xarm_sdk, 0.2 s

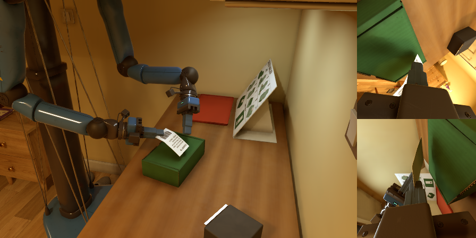R 457 -39 145, 81 55 -19, -23 1 -97, 0. L 534 30 139, 25 -63 -74, 70 -41 59, 0. Base. Camera 900 -816 679, -38 80 -47, 90 43 0
right.set_servo_cartesian([457.2, -39.1, 144.8, -101.1, 7.9, -57.5])
right.set_gripper_position(3)
left.set_servo_cartesian([534.3, 29.6, 139.3, 141.6, 19.6, 44.6])
left.set_gripper_position(0)
base.move(0.0, 0.0, 0.0)

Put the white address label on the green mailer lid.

right.set_servo_cartesian([451.2, -31.6, 143.5, -101.0, 8.5, -56.5])
right.set_gripper_position(4)
left.set_servo_cartesian([534.7, 29.7, 139.1, 141.6, 19.7, 44.6])
base.move(0.0, 0.1, 0.0)
